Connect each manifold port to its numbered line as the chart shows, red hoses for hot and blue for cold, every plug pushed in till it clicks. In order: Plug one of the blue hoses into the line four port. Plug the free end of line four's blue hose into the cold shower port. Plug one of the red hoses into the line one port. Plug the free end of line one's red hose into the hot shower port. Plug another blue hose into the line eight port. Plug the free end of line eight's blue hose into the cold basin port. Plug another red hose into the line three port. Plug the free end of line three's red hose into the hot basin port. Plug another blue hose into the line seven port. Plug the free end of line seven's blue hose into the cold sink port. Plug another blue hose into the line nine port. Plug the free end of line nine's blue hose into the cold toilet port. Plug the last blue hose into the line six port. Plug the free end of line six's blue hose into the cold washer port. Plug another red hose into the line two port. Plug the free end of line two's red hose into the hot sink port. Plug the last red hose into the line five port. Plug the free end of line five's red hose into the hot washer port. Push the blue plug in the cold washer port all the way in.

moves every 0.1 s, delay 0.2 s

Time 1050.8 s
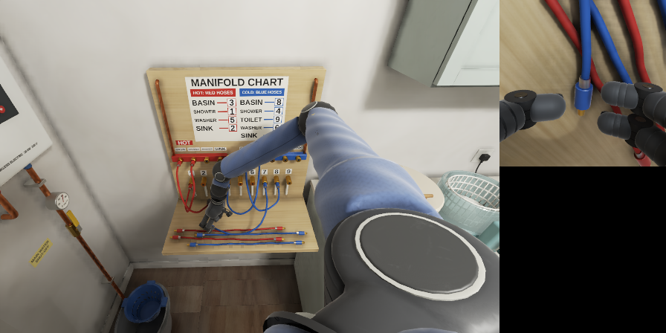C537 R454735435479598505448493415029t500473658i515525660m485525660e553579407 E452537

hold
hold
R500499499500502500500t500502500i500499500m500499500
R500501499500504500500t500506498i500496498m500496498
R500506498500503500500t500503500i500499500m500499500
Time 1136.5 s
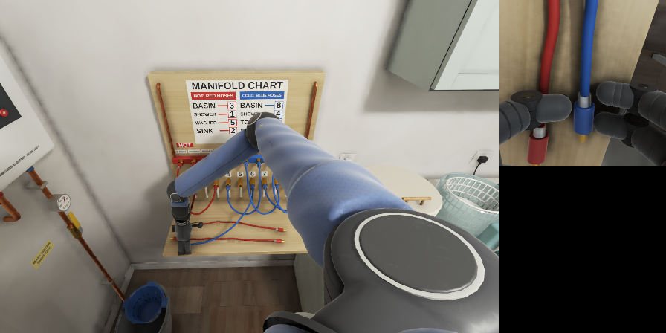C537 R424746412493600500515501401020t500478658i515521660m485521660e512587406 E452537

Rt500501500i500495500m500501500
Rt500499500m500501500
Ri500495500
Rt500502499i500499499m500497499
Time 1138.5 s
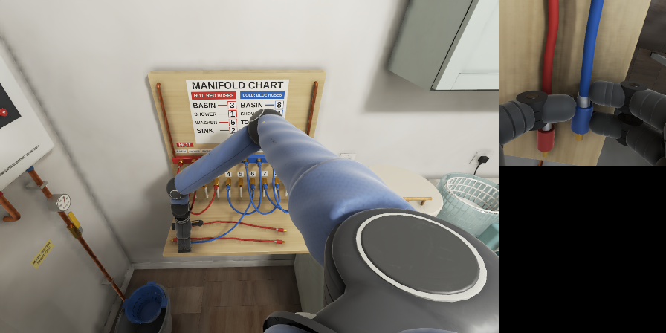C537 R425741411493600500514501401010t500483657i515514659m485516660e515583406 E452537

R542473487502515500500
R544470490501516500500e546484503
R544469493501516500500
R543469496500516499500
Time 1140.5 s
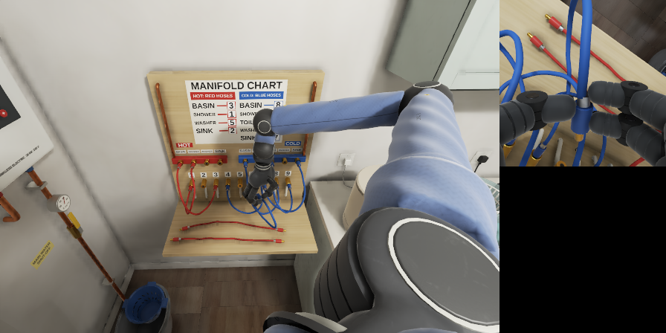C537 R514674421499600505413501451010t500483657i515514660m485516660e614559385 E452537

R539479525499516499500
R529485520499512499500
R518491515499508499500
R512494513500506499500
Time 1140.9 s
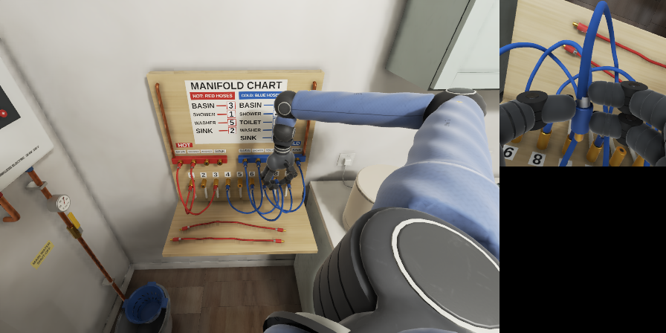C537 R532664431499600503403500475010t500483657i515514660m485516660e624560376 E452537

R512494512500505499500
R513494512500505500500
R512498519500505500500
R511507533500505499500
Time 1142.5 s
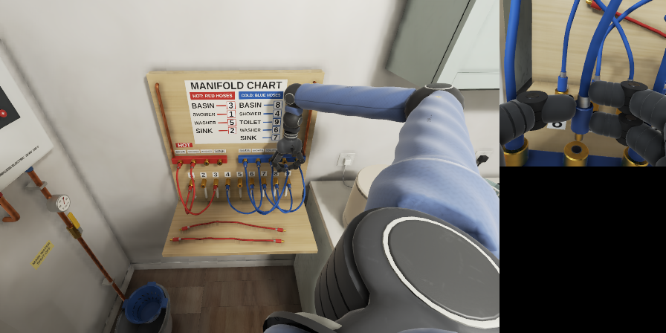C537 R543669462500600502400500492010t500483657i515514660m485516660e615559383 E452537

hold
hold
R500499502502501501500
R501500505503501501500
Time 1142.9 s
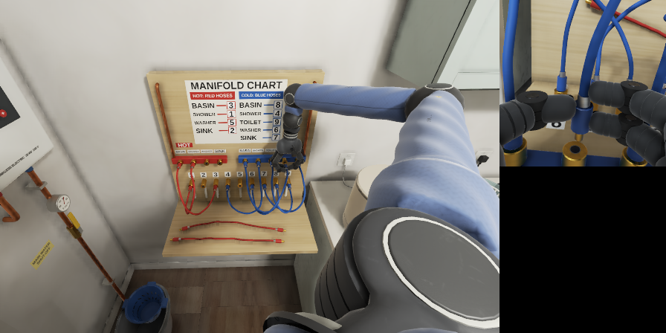C537 R543669462500600502400500492010t500483657i515514660m485516660e616559383 E452537

R502499506502501500500
R500498506
R499498505
R499498503
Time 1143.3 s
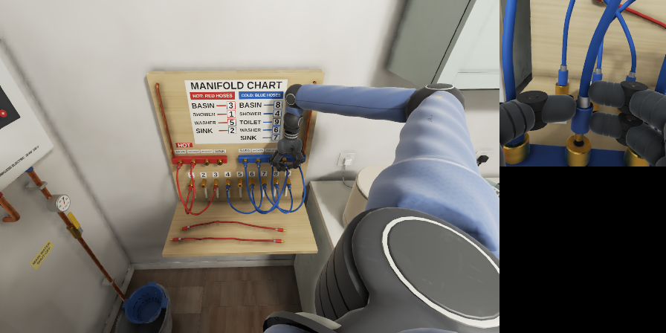C537 R544670465500600505400500494010t500483657i515514660m485516660e616559383 E452537

R500497501
hold
Rt500513493i500489494m500488494
hold
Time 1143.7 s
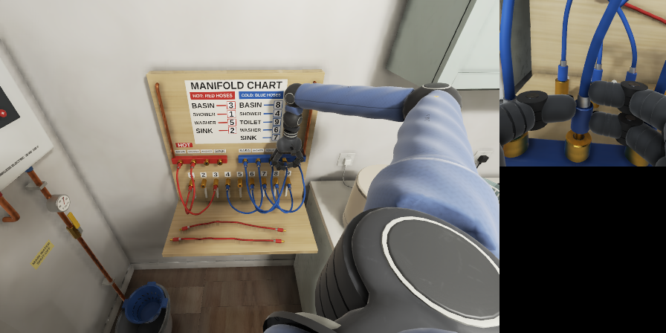C537 R544670467500600505400500494010t500483657i515514660m485516660e615559383 E452537

hold
R500498501
R500498503
R500498504
R499498505
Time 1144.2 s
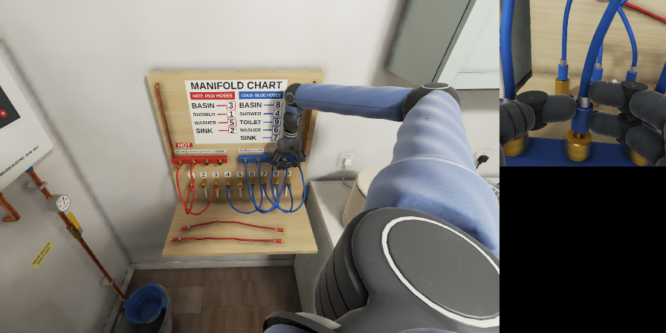C537 R544670468500600504400500494009t500483657i515514660m485516660e614559384 E452537

R499498506
R500497507
R500497508
R499498510
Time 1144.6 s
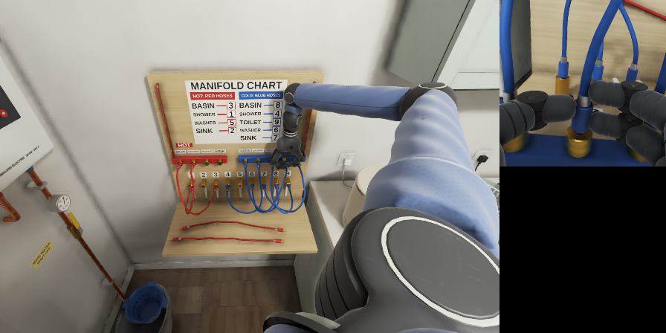C537 R544670470500600504400500494010t500483657i515514660m485516660e613559385 E452537

R499499510
R499498508
R500498498
hold
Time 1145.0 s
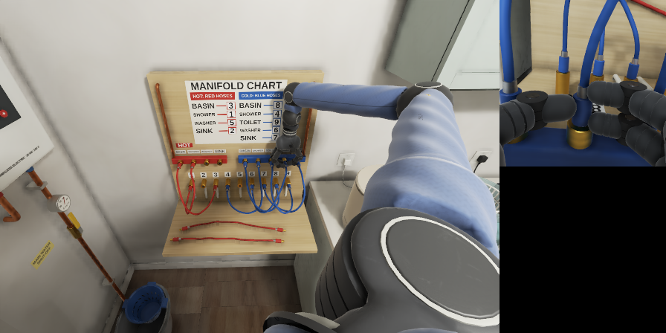C537 R543670472500600504400500494009t500483658i515513659m485516660e611559387 E452537

hold
hold
hold
hold
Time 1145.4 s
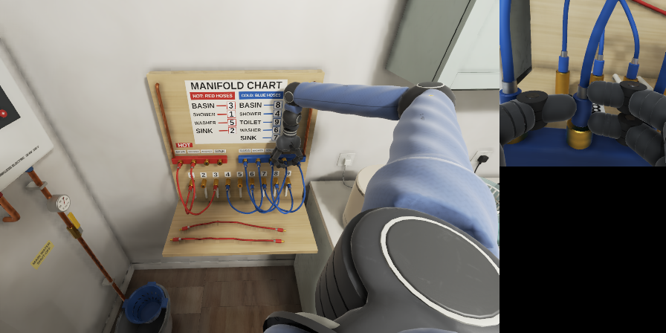C537 R543670471500600505400500494009t500483658i515513659m485516660e612559386 E452537

Rt500514492i500489494
R500498498t500510494i500493496m500491496
Rt500501499i500502499m500500499
Rt500492501i500510500m500508500
R500498497t500490502i500512501m500510500
R500498495t500490502i500510501m500509501
R500493491t500496500i500505501m500504501
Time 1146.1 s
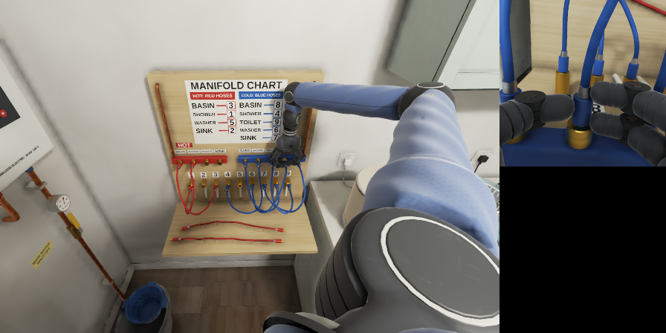C537 R543669471500600505400500494017t500479658i515518659m485519659e612559385 E452537

R499487485500499500500t500499499
R494486475501496500500
R488488466501492500500
R482491458502488500500
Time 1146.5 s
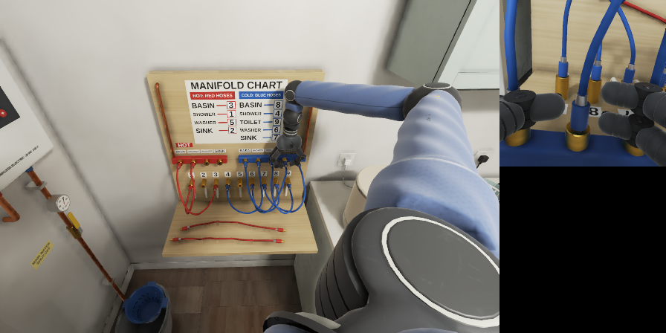C537 R543666466500600505400500492030t500473659i515525660m485526660e615559383 E452537

R476494455502486500500
R471499456501485501500
R466505458501483501500
R464511462501482501500
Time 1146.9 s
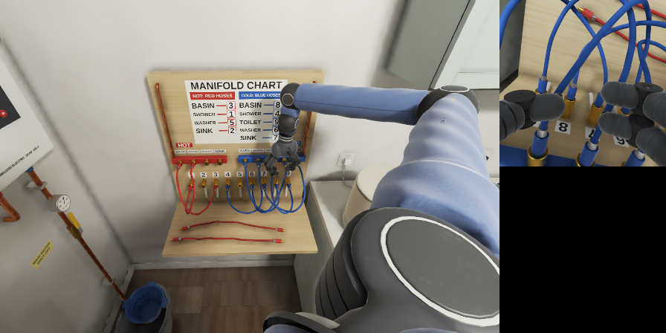C537 R534664449499600509403501474030t500473659i515525660m485526660e621559379 E452537

R462515467501483501500
R461519470501483502500
R461522473501483502500
R461524475501483502500e479501515
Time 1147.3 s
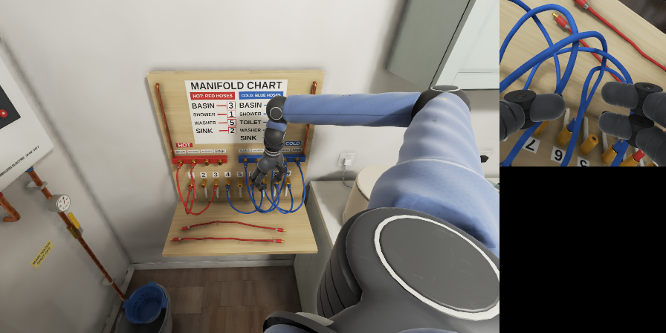C537 R517670434495599511414501450030t500473659i515525660m485526660e618560381 E452537

R462526477502483502500
R461527479502483502500
R462529478501483502500
R462529479502484502500
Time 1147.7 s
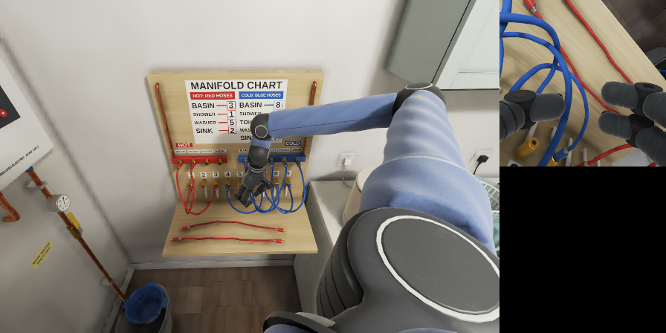C537 R500681424491599511430501429030t500473659i515525660m485526660e609560388 E452537

R462530480502484502500
R463530481501483502500
R463530481501483503500
R463530481502483503500e467511512
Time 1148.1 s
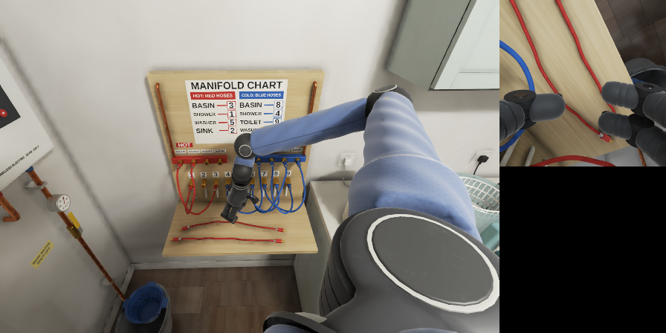C537 R483695415487599510450502413030t500473659i515525660m485526660e595564396 E452537

R462530482501483503500
R461529484501483503500
R461529485500483503500
R460528487500482503500
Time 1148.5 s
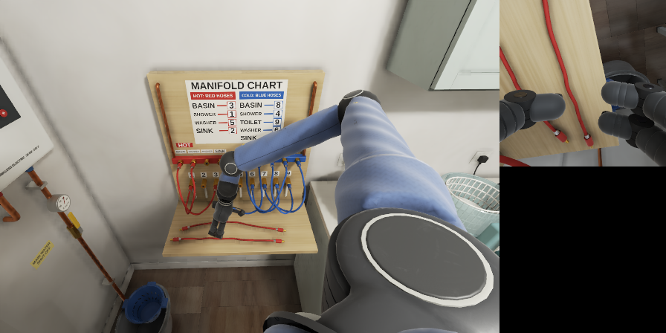C537 R466710408481598507474502403030t500473659i515525660m485526660e579569402 E452537

R458527491500482503500e458516507
R456527495498482502500e453515506
R455525500498482502500e452516504
R456524506497483502500e450516502
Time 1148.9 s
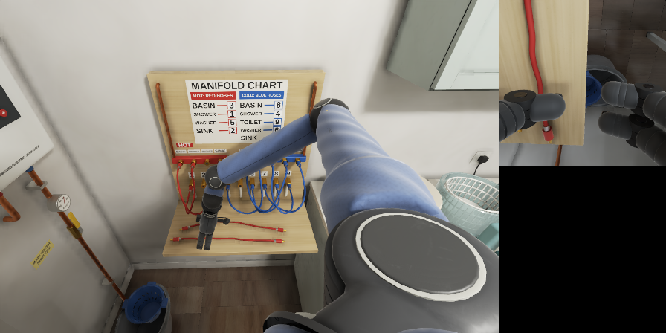C537 R447723403477597500501500400030t500473659i515525660m485526660e561577406 E452537

R456521511497484501500
R459518519497486501500
R464515528497488500500
R477507540498493500500
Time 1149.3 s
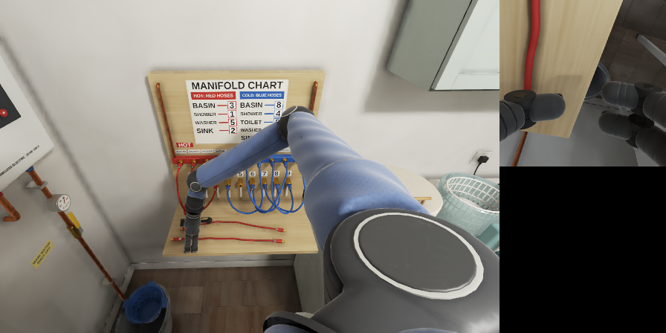C537 R428734406477597489527495404030t500473659i515525660m485526660e538583408 E452537

R490501547500498500500
R499498546e480502498
R500497538e481502497
R500497529
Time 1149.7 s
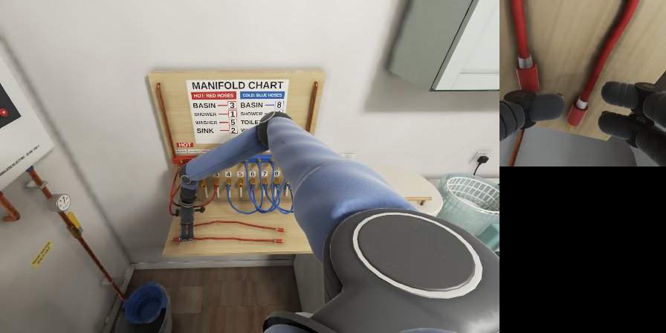C537 R420738425479596484536492407030t500473659i515525660m485526660e522587406 E452537

R499498519
R500499509
R501498503
hold
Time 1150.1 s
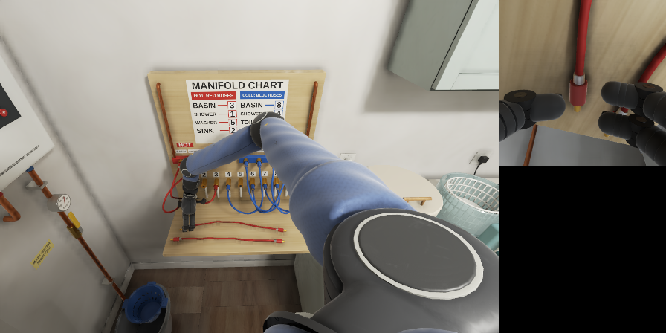C537 R420738437479596484536492407030t500473659i515525660m485526660e516587406 E452537

hold
R500498499
Rt500501500i500499500m500499500
R500499500499500501500t500505498i500496498m500496498
R500502501t500501500i500499500m500499500
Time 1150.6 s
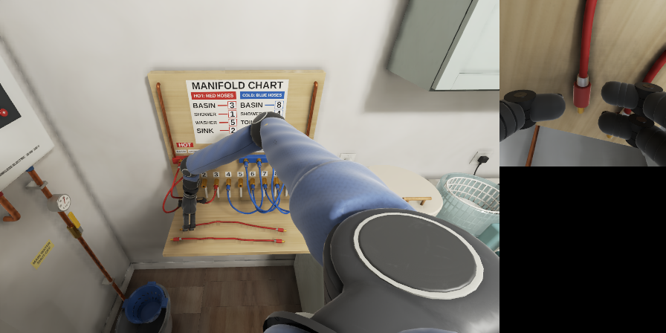C537 R420738437479597485536493407030t500473659i515525660m485526660e516587406 E452537

R501507500t500505498i500496498m500496498
R501512498t500508496i500493497m500493497
R501515498t500500501i500499501m500499501
R501514497t500499501i500500501m500500501
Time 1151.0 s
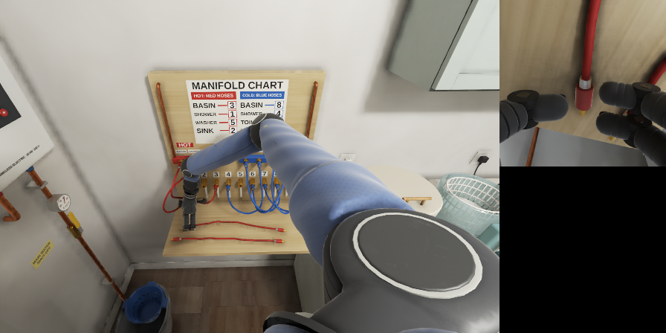C537 R420739438478596485536493407025t500476658i515523659m485523659e515588405 E452537

R500509498t500496503i500503502m500502502
R500504499i500501501
Rt500499501
Ri500501502
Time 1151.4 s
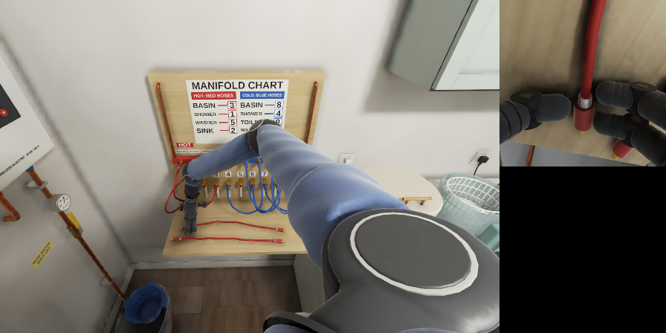C537 R420745437478596484536493407020t500478658i515521659m485521659e513592404 E452537

Rt500503500i500500502m500498500
Rt500505500i500497502m500495500
Rt500505500
Rt500504500m500495500
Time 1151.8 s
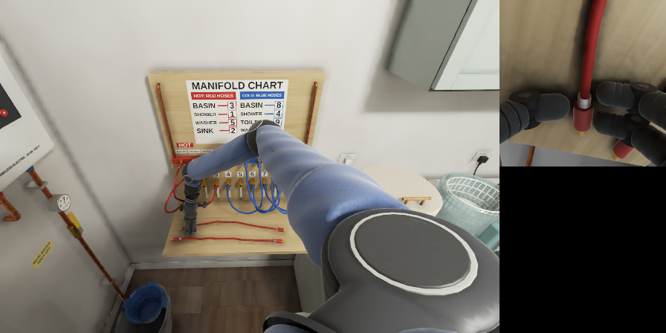C537 R420746438478596485536493407021t500477658i515521658m485521660e513593404 E452537

Rt500498500i500497501m500501500
Ri500497502m500501500
Rt500498500i500497502
Ri500497502
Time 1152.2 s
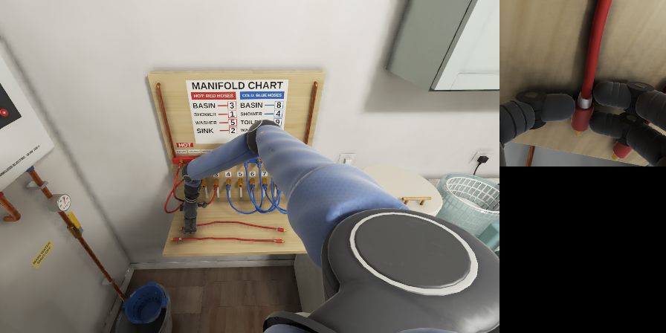C537 R420746438478596485536493407014t500481659i515518659m485517660e513593404 E452537

Ri500497502
Ri500497502
Ri500497502
Ri500497502
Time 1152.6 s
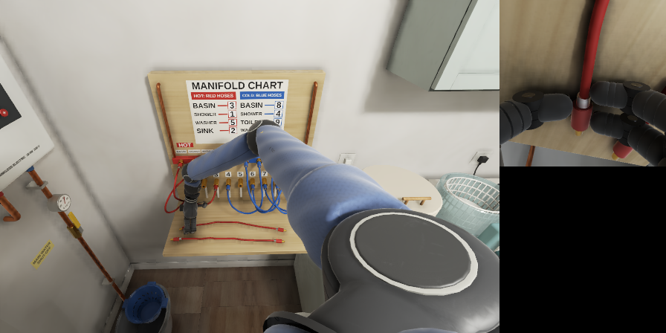C537 R420746438478596485536493407015t500479659i515515659m485518660e513593404 E452537

Rt500502499i500501501m500499499
Rt500508496i500497499m500494497
Rt500513493i500493496m500490495
R501501498t500514493i500490496m500489495
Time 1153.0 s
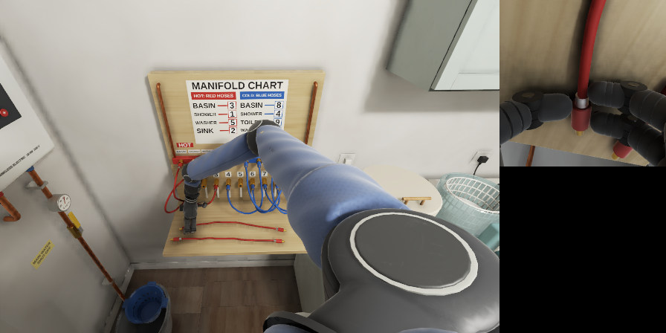C537 R420745438478596485536493407014t500479659i515513659m485518660e513593404 E452537

Rt500513493
Rm500489495
hold
Ri500490496
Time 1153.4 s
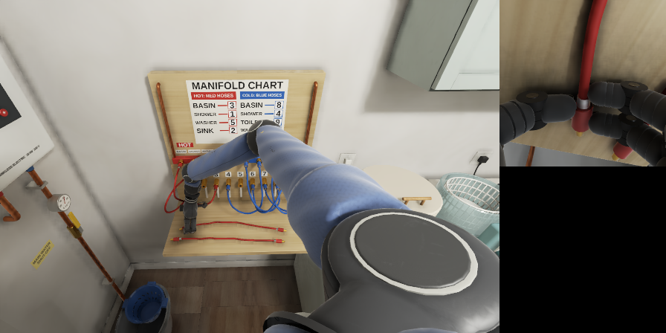C537 R420746438478596485536493407010t500483657i515513658m485516659e513593404 E452537

hold
R501498499
R501494499
R500487499
R500480499
R501483487
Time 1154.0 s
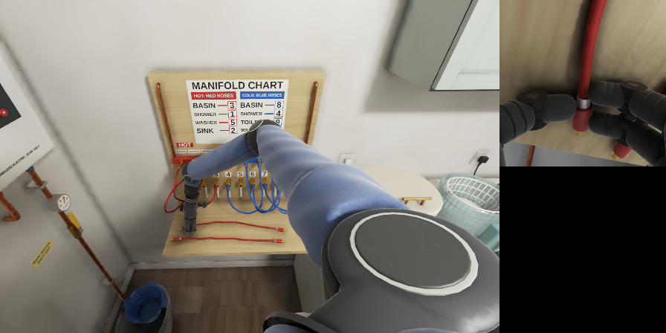C537 R420745437478596485536493407009t500483658i515513659m485516659e514592404 E452537

R501492470
R502498457t500511495i500491497m500490496e511499501
R501499450t500509495i500493497m500492496e511500501
R501496448500503500500i500492497m500491496e513501501
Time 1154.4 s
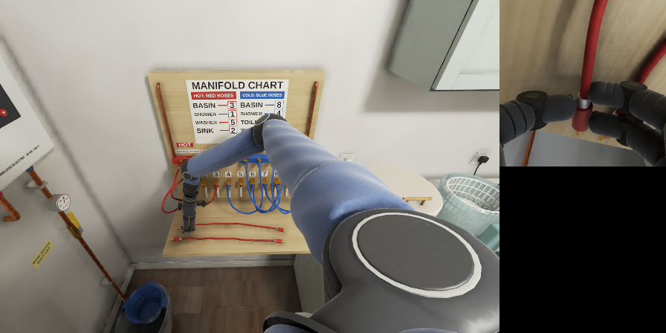C537 R420740431478596485536493407009t500483658i515513659m485516659e519588406 E452537

R501492448501507499500t500510495
R500488457502511499500t500511494i500491496m500490496
R500485469502515499500t500513493i500489495m500489495
R501483477501517498500t500514492i500488494m500488494
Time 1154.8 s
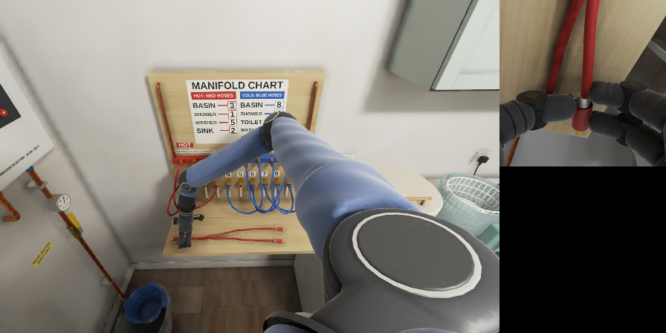C537 R420738410478597487531495405009t500483658i515513660m485516660e526587407 E452537

R502482483501518498500m500487494
R504483488500518498500
R505484492500518499500t500515492e507496501
R507484496499518499500
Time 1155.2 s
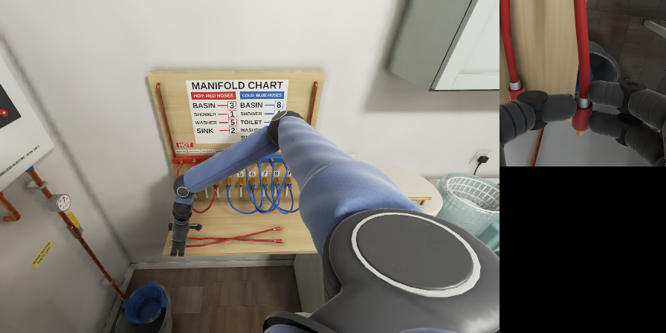C537 R421731399478597496505497400009t500483658i515513660m485516660e531586407 E452537

R508484499499517500500
R509485501498517500500
R510484502498518500500
R511485504498518501500
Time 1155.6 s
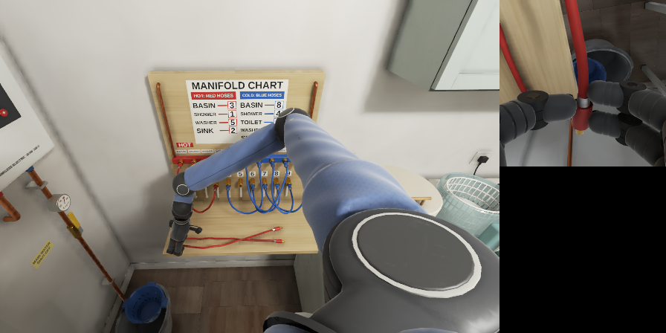C537 R424725398478598501478496403009t500483659i515513660m485516661e536584408 E452537

R511485505499518501500
R513484506499518501500e516494500
R513484506498518502500
R514484505498518502500
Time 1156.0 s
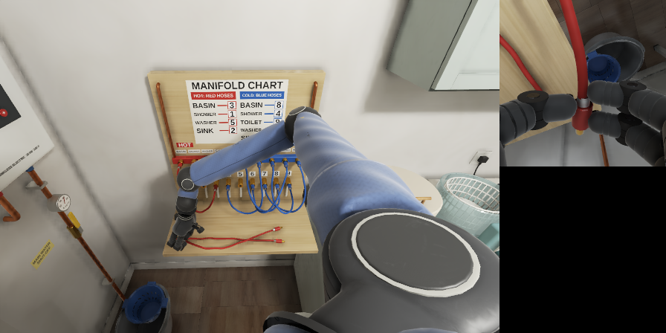C537 R428719400478597505452493413009t500483659i515513660m485516661e543583407 E452537

R515485504499517501500
R516485505499517501500
R516484505499518502500
R517484504499518501500
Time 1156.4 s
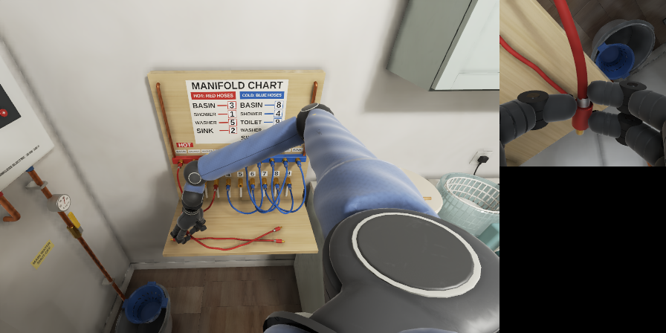C537 R434712403477597509430490430009t500483659i515513660m485516661e552581407 E452537

R518484502499518501500e516493498
R518483502499518501500e518492498
R519484502499517501500e519493497
R521484503500518501500
